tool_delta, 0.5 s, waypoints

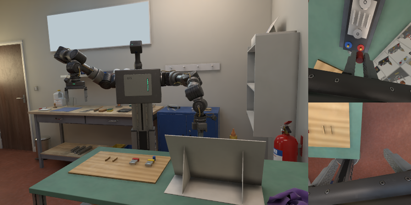R -509 167 1474, 0 100 0, -100 0 4, 110. L 243 403 1229, 0 100 0, 4 0 -100, 17. Base. Camera 557, -1 14 99, 100 4 0

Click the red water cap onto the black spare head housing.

R500500500 L492505522500500451483 B500500500
